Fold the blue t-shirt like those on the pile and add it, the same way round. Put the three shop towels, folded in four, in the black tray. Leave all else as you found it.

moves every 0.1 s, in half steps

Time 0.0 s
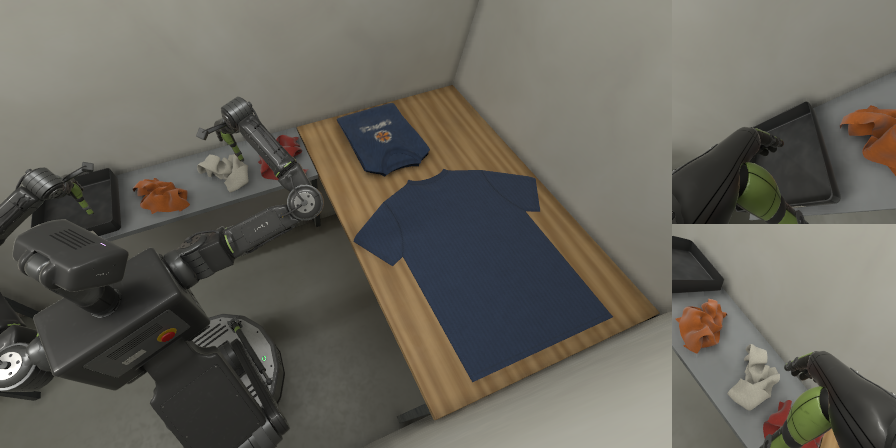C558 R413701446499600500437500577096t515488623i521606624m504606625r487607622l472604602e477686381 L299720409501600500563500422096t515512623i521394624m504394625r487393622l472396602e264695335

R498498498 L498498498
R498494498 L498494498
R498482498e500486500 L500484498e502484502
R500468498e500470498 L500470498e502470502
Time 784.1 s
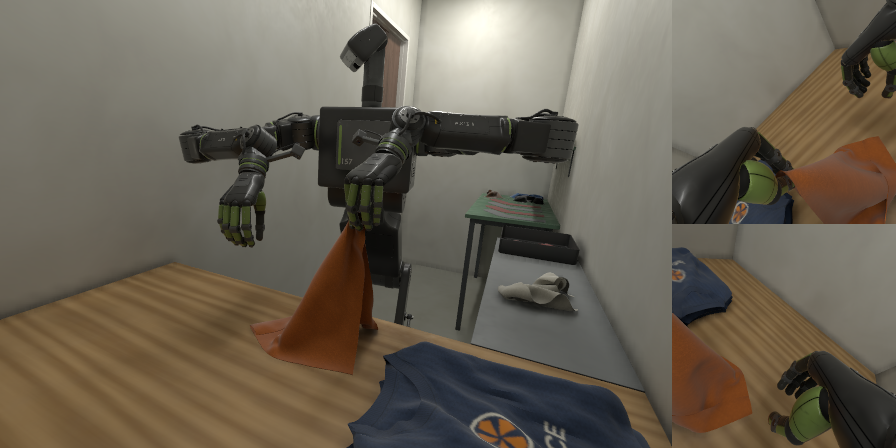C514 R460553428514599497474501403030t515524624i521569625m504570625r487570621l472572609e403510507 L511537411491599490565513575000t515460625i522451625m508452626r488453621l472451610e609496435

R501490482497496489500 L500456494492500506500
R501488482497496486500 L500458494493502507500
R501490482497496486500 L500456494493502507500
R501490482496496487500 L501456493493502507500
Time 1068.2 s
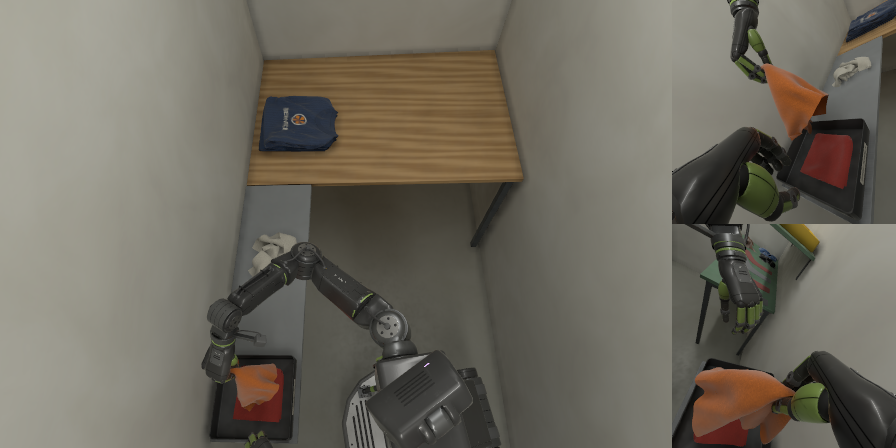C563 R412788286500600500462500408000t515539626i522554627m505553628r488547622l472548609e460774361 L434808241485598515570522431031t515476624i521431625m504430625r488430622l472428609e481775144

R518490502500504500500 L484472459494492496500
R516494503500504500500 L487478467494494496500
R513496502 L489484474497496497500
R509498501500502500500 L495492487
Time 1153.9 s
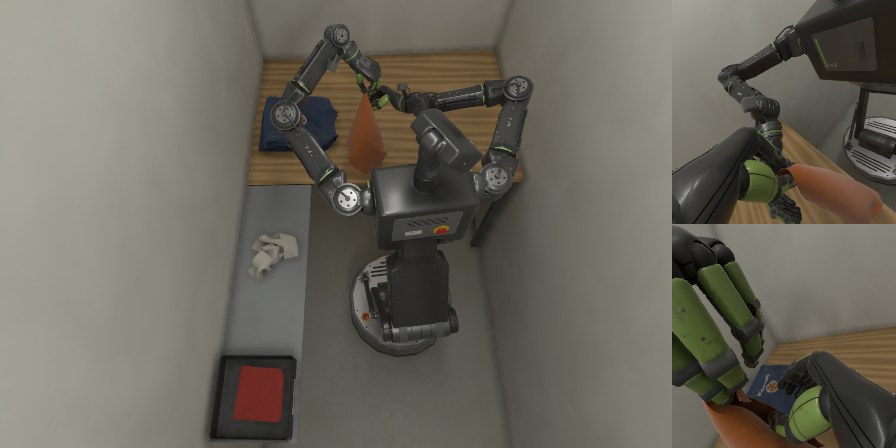C563 R509784516412547493492500600030t515524624i521570625m504570626r488570622l473572610e628752490 L511761508500600500406500533000t517459625i523449626m507451626r488453621l472451610e447739464

hold
hold
hold
hold
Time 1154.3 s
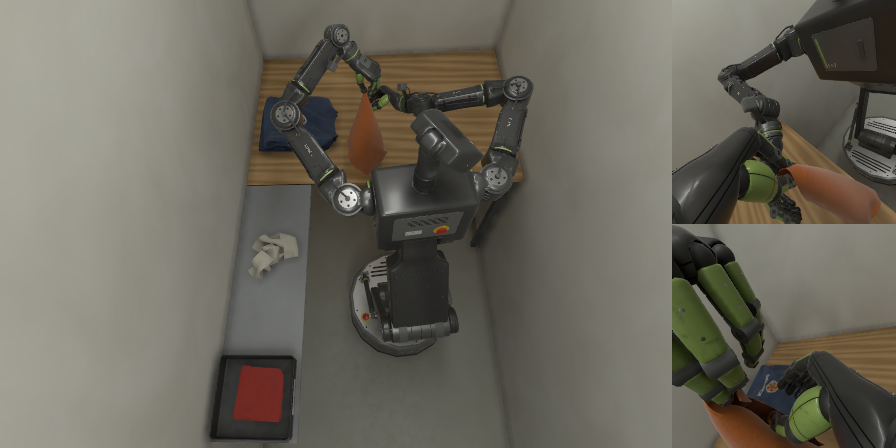C563 R509784516412547493492500600030t515524624i521570625m504570626r488570622l473572610e628752490 L511761508500600500406500533000t517459625i523449626m507451626r488453621l472451610e447739464

hold
hold
hold
hold
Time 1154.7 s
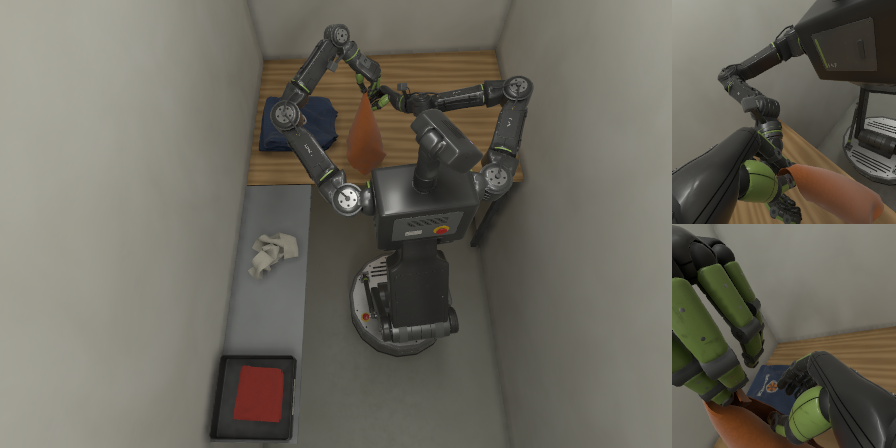C563 R509784516412547493492500600030t515524624i521570625m504570626r488570622l473572610e628752490 L511761508500600500406500533000t517459625i523449626m507451626r488453621l472451610e447739464

hold
hold
hold
hold
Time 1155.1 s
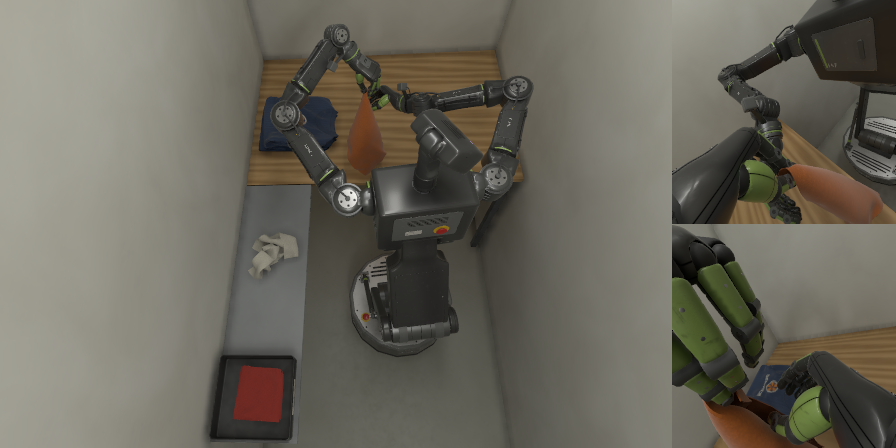C563 R509784516412547493492500600030t515524624i521570625m504570626r488570622l473572610e628752490 L511761508500600500406500533000t517459625i523449626m507451626r488453621l472451610e447739464

hold
hold
hold
hold
R501504497
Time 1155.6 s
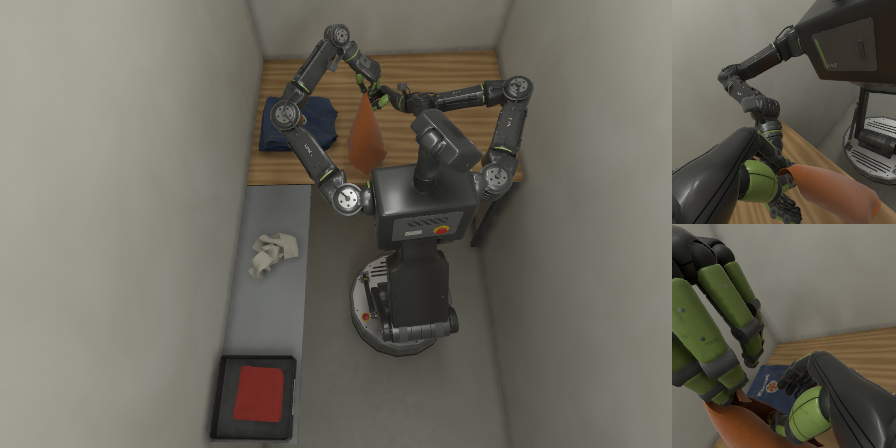C563 R509784516412547493492500600030t515524624i521570625m504570626r488570622l473572610e628752490 L511761508500600500406500533000t517459625i523449626m507451626r488453621l472451610e447739464

R502508499501500502500
R503514501501502504500e506536504
R504516501501502504500e506546504
R504522501499502504500e503542503
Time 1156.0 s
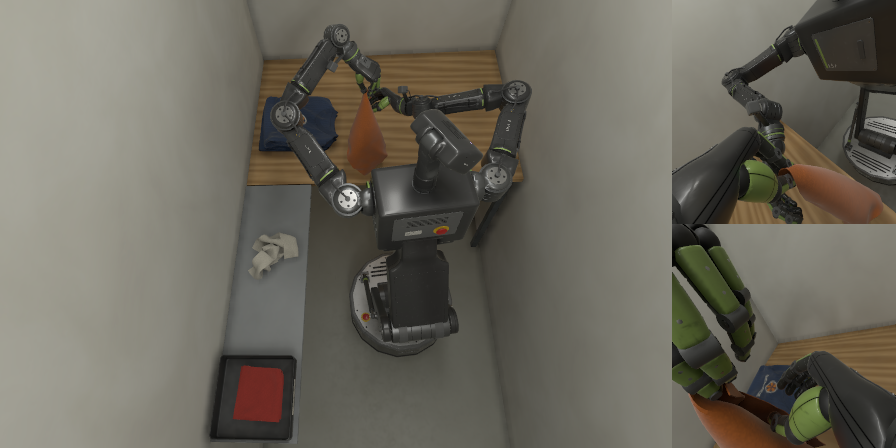C563 R509787517411545494493500600030t515524624i521570625m504570626r488570622l473572610e629758490 L511761508500600500406500533000t517459625i523449626m507451626r488453621l472451610e447739464

R505522503500502506500e503540501
R505524503500502506500e504548501
R505522503500502506500e506548500 Le501500502
R505522503500502506500e503548497
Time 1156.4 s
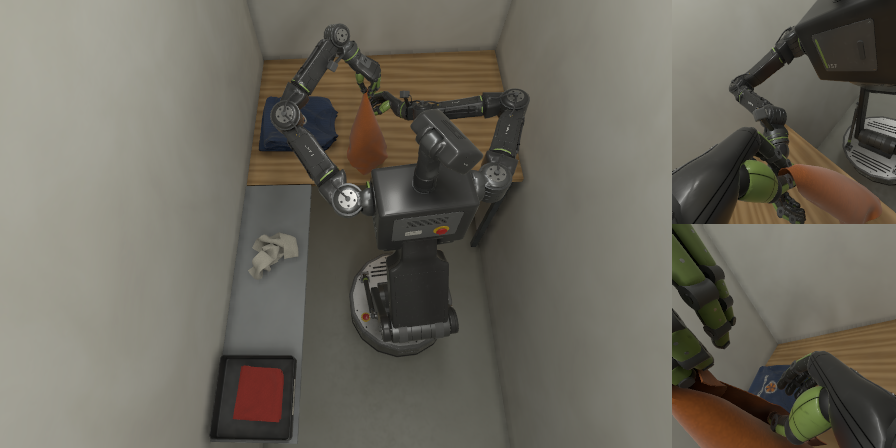C563 R510792518409541495494500600030t515524624i521570625m504570626r488570622l473572610e630767491 L511760508500600500406500533000t517459625i523449626m507451626r488453621l472451610e447739464

R505526503500502506500e507548496
R506524504500502506500e504546494
R505526503499502504500e502550493
R505520503502502506500e503550490
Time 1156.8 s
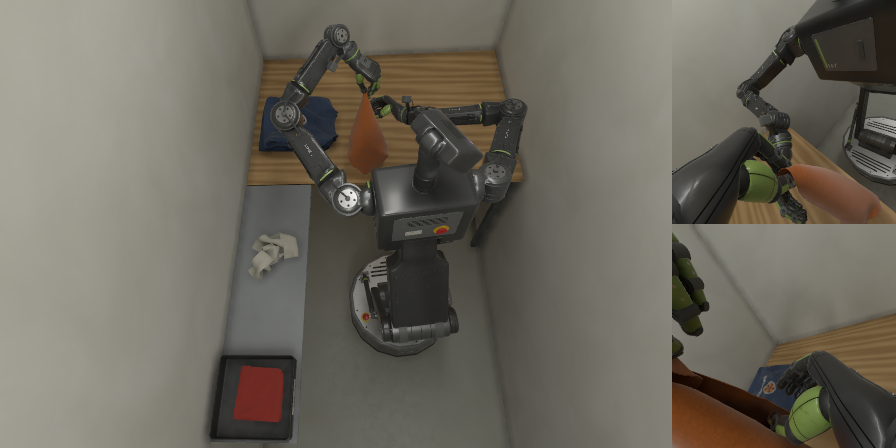C563 R511797519407538496496500600030t515524624i521570625m504570626r488570622l473572610e632777489 L511761508500600500406500533000t517459625i523449626m507451626r488453621l472451610e447739464

R506522504500502506500e503544490
R506522504500502506500e503538490
R506522504499502504500e505534490
R505520503499502504500e502538489
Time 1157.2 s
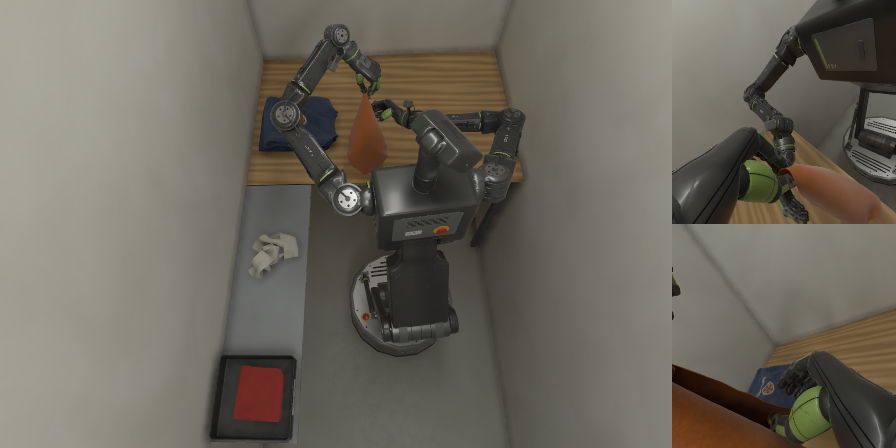C563 R511802520406534497497500600030t515524624i521570625m504570626r488570622l473572610e633786487 L511761508500600500406500533000t517459625i523449626m507451626r488453621l472451610e447739464

R505518503499502504500e502538487
R504516501501502504500
R504510501501502504500
R502504499
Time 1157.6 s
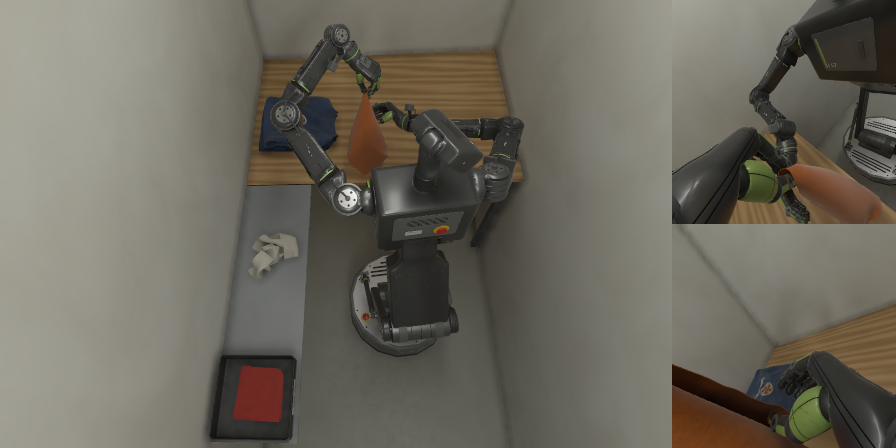C563 R512806521405531499499500600030t515524624i521570625m504570626r488570622l473572610e633793485 L511761508500600500406500533000t517459625i523449626m507451626r488453621l472451610e447739464

hold
hold
hold
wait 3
R502502499
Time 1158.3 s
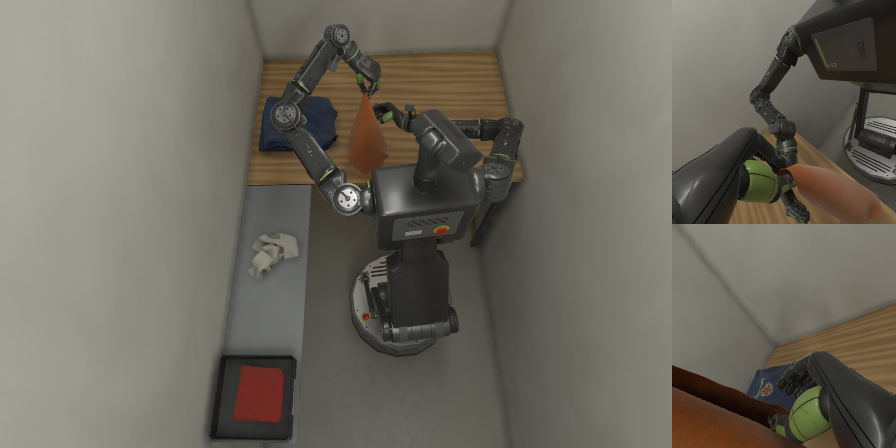C563 R512806521405531499499500600030t515524624i521570625m504570626r488570622l473572610e633793484 L511761508500600500406500533000t517459625i523449626m507451626r488453621l472451610e447739464

R502504499
R504508499501500502500
R504512499499500503500
R504514501499500503500
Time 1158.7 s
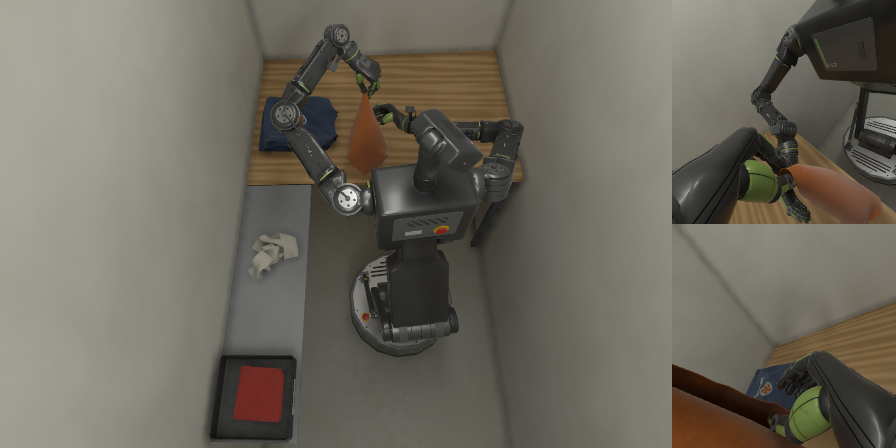C563 R513808521405530499499500600030t515524624i521570625m504570626r488570622l473572610e634795483 L511761508500600500406500533000t517459625i523449626m507451626r488453621l472451610e447739464

R504514501
R504514501501500502500
R503512501
R502510499499500503500
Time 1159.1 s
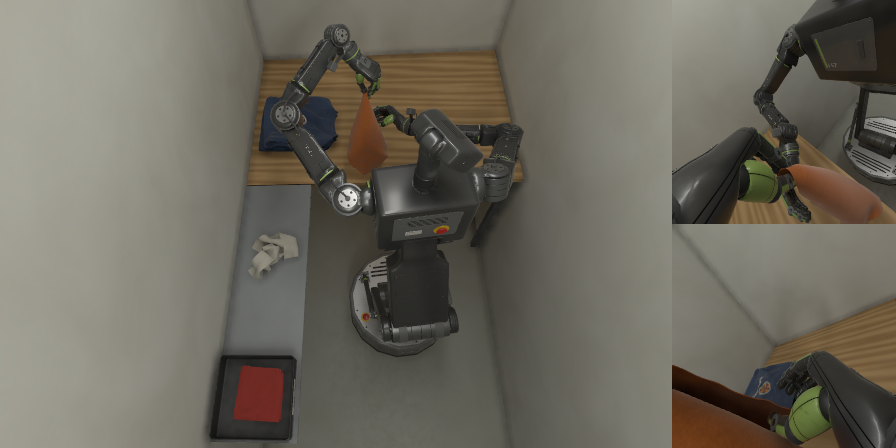C563 R513812522404529499499500600030t515524624i521570625m504570626r488570622l473572610e634798482 L511761508500600500406500533000t517459625i523449626m507451626r488453621l472451610e447739464

R501506497
hold
hold
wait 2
R499498498t500503500i500498500m500497500r500497500l500498500
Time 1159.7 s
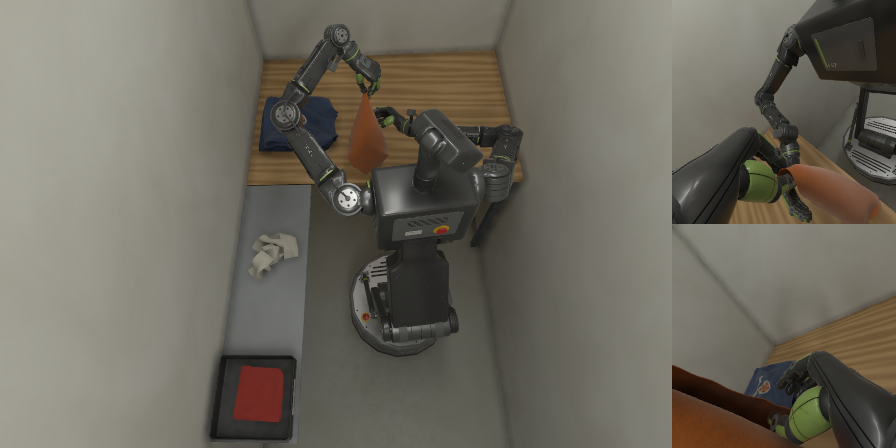C563 R513813522404528498499500600030t515524624i521569625m504569626r488569622l473572610e634799481 L511761508500600500406500533000t517459625i523449626m507451626r488453621l472451610e447739464

R499500496t500505500i500495500m500495500r500494500l500495500
R498500494503502501500t500505500i500495500m500494500
R498500494t500504500i500495500m500494500r500494500l500495500
R496500495t500504500i500495500m500494500r500494500l500494500
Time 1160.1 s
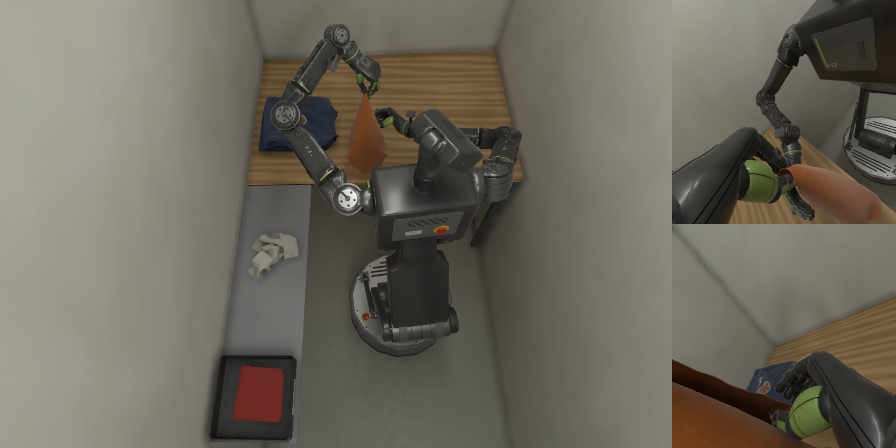C563 R513813521404527500499499600017t515530624i521563625m504562626r488562622l472565610e633801481 L511761508500600500406500533000t517459625i523449626m507451626r488453621l472451610e447739464

Rt500504500i500495500m500494500r500494500l500494500
Rt500504500i500495500m500494500r500494499l500494500
Rt500504500i500495500m500494500r500494499l500494499
Rt499504500i500494500m500494500r500495500l500494499
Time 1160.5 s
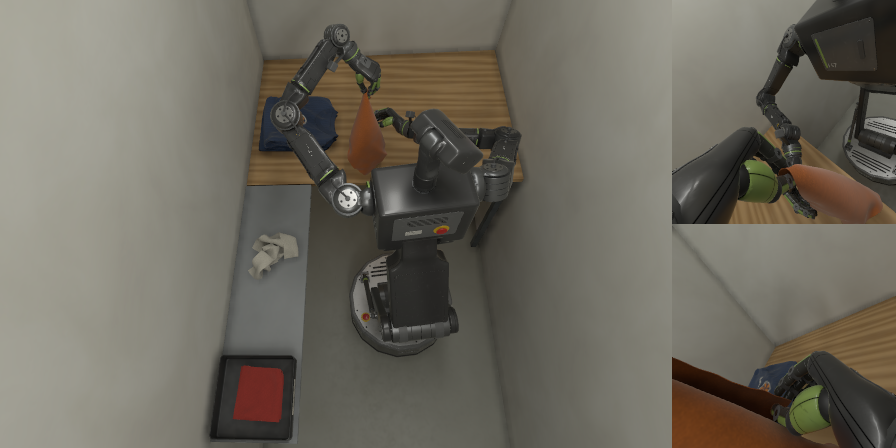C563 R513813521404527500499499600005t516535624i521557626m504554626r488554621l472557609e633801481 L511761508500600500406500533000t517459625i523449626m507451626r488453621l472451610e447739464

Rt499504500i500494500m500494500r500496500l500494500
Rt500505500i500494500m500494500r500495500l500495500
Rt500505500i500494499m500495499r500495500l501495500
Rt500506500i500494498l501496500
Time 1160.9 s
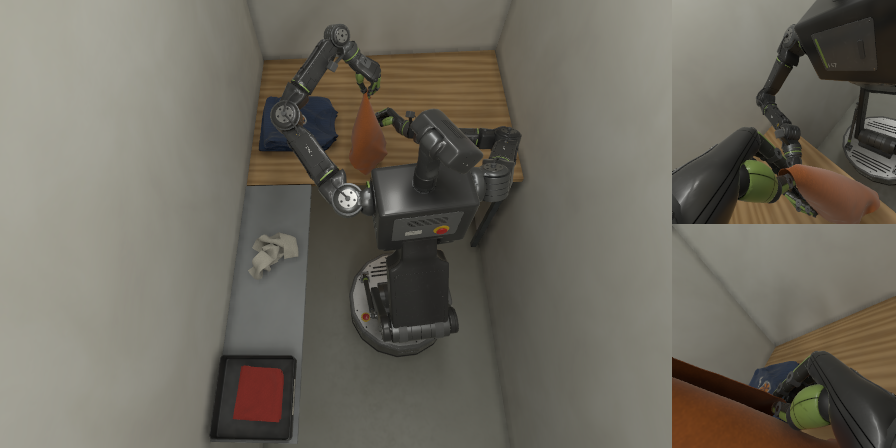C563 R513813521404527500499499600000t515538625i522552626m504549626r488549622l472551609e633801481 L511761508500600500406500533000t517459625i523449626m507451626r488453621l472451610e447739464

Rt500508499
Rt501510497i499494498m500496498
Rt503523490i498487495m501492496
Rt504535482i497480491m501488494
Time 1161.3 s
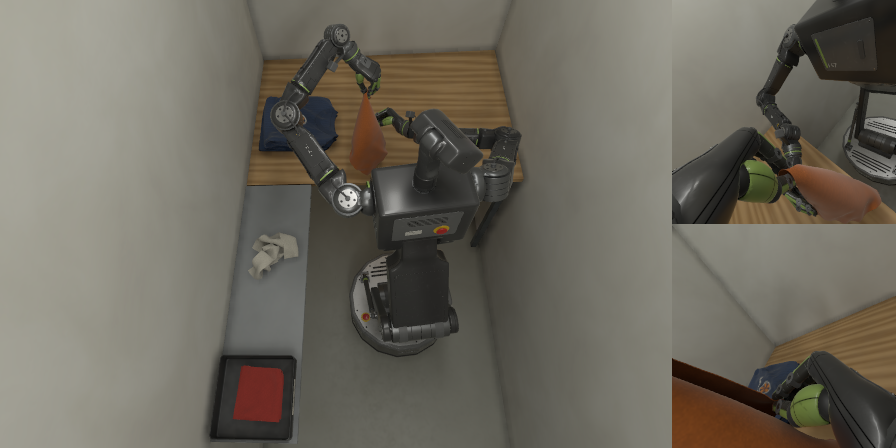C563 R513813521404527500499499600000t515540625i522549625m504549626r488547622l473549609e633801481 L511761508500600500406500533000t517459625i523449626m507451626r488453621l472451610e447739464

Rt505537480i497479490m501488493
Rm500488493
hold
hold
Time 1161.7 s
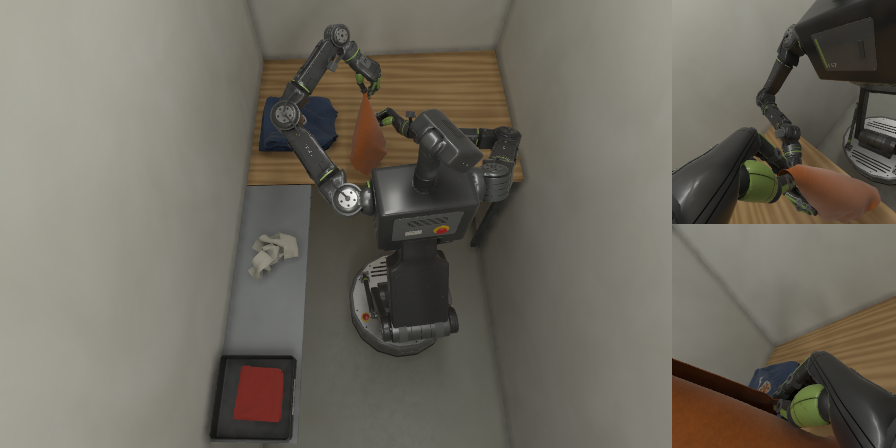C563 R513813521404527500499499600000t514541625i521549625m503548626r488547622l473549609e633801481 L511761508500600500406500533000t517459625i523449626m507451626r488453621l472451610e447739464

hold
hold
hold
hold
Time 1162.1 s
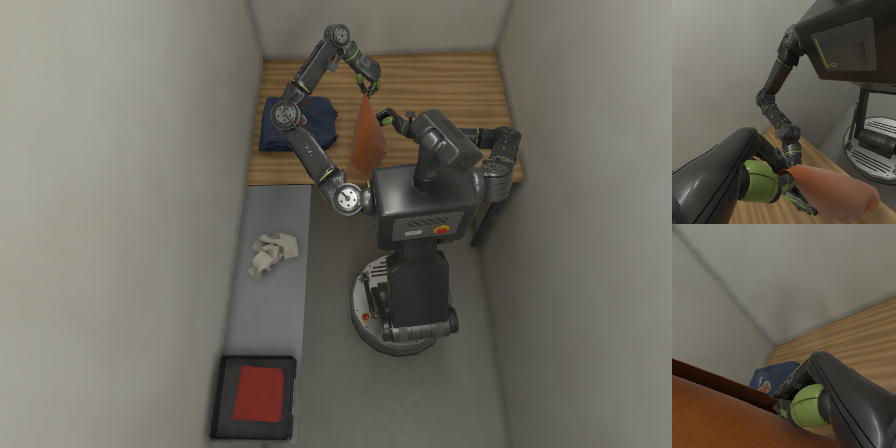C563 R513813521404527500499499600000t514541625i521549625m503547626r488547622l473549609e633801481 L511761508500600500406500533000t517459625i523449626m507451626r488453621l472451610e447739464

R506494500501500496500 L500498500500498500500
R513492502499498492500 L497498505500496500500
R523488505500498487500 L497498510500494500500
R528484507501498483500 L496498512500492500500
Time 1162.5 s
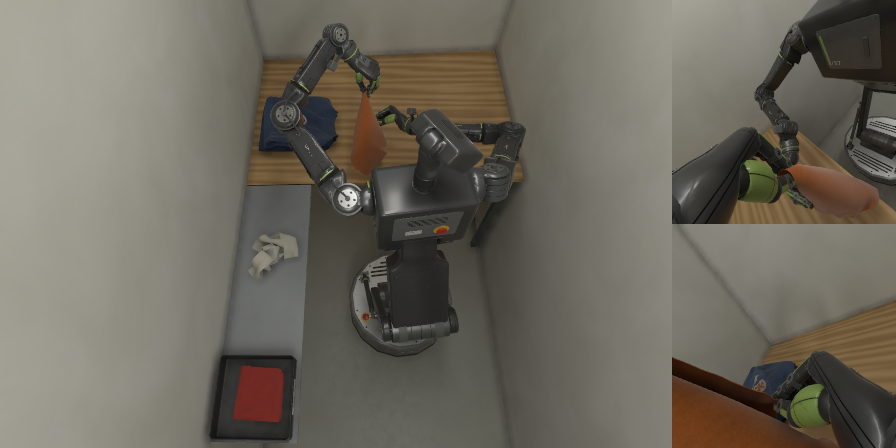C563 R516812522406534499498499600000t514541625i521549625m503547625r488547622l473549609e635796482 L510761510500600500405500530000t517459625i523449626m507451626r488453621l472451610e447739465

R530480509500498481500 L496498512500490500500
R532480508499496479500 L494498515502490499500
R534478507499496479500 L492498515502490499500
R532476508501496478500e515418508 L494496515500490500500
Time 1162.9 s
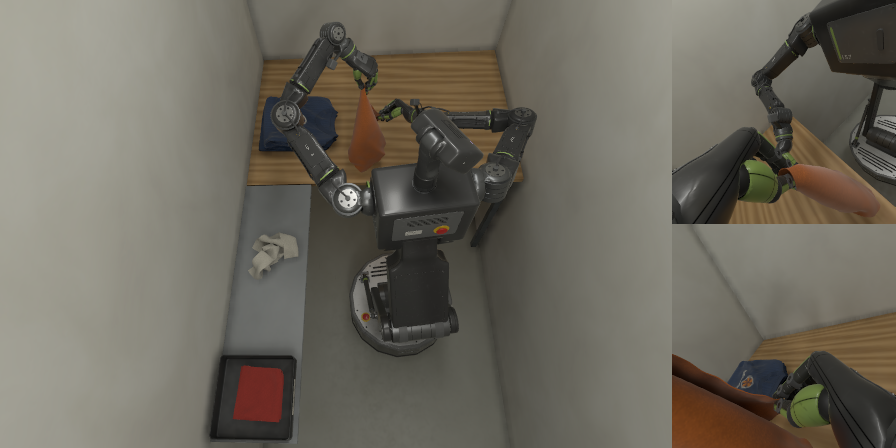C563 R523809525412548497496500600000t514542624i521550625m503547625r488547622l473549609e640781484 L509761514500600500403500522000t517459625i523449626m507451626r488453621l472451610e447739465

R532476506501496478500 L496498514500488500500
R532476506501496478500 L496498514503488501500
R532476506501498478500 L494500515503488501500
R532474506501498478500 L494502515500488500500
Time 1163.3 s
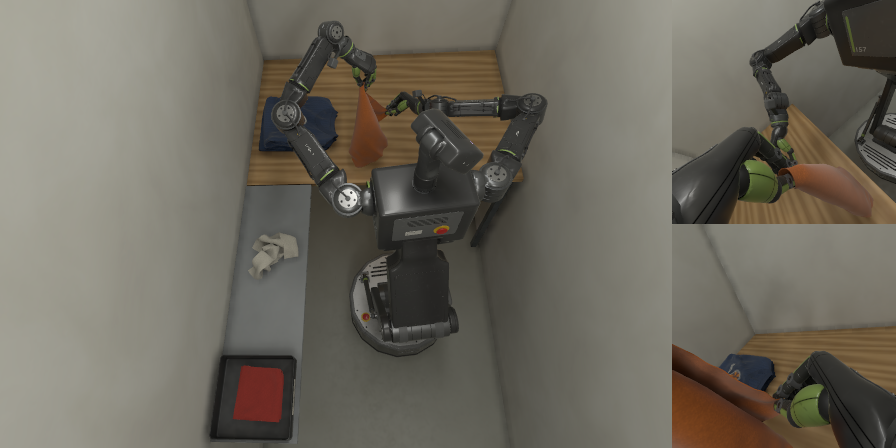C563 R531804527421561496494500600000t514542624i521550625m503547625r488547622l473549609e643766484 L508761517500600501401499514000t517459625i523449626m507451626r488453621l472451610e448739465

R531472504501496478500 L494504515500488500500
R529472505501496478500e501426489 L494506515500488500500
R529472505501496478500 L494508513500488500500e500498500
R529472505501496478500 L494508513500488500500
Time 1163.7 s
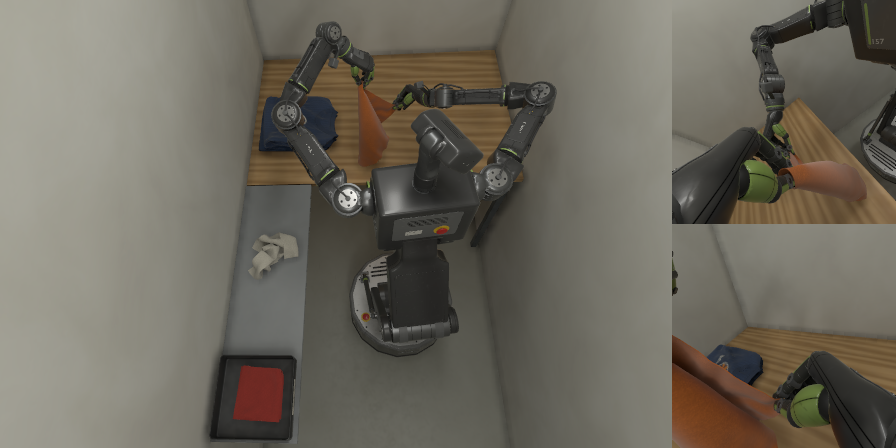C563 R537800528430571494492500600000t514542624i521550625m503547625r488547622l473549609e644751482 L507763521500600500400500506000t517459625i523449626m508451626r488453621l472451610e448740465

R529472505501496478500 L496506512502488499500
R528474503500496477500 L496510512502488499500
R528472501502496476500 L498508511500488500500
R526472502503496478500 L498508511500486500500
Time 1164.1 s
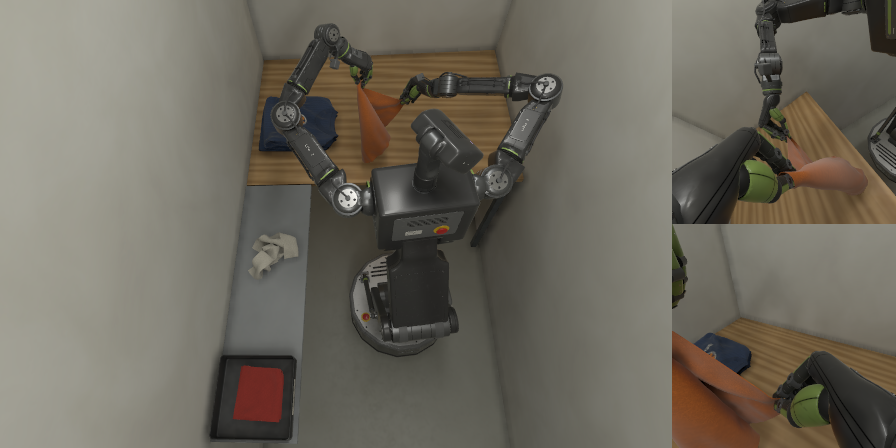C563 R544794530445583494489500599000t514542624i521550625m503547625r488547622l473549609e644740478 L506765524500600500400500496000t517459625i523449626m508451626r488453621l472451610e447740465

R526474502503498478500 L500510513500486500500
R526474502505500477500 L498512511500484500500
R526472502507500477500 L498514511502482499500
R527472499507500477500e491468486 L498514511502482499500
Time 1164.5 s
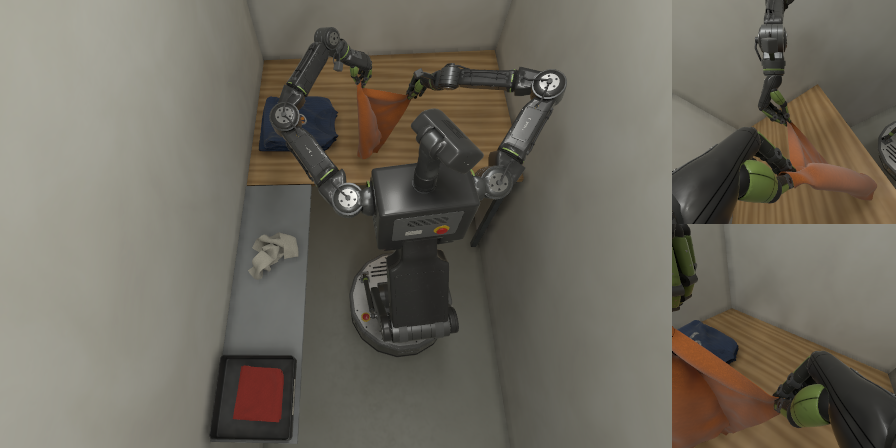C563 R550790531457590497488498599000t514542624i521550626m503547625r488547622l473549609e643734476 L506768527500600500401500485000t517459625i523449626m508451626r488453621l472451610e446741464

R527474499507500477500e491468486 L497516510500482500500
R525474500509500476500 L497516510500482500500
R526472502509498476500 L498516511501482502500
R528474501507500477500 L495520510501482502500
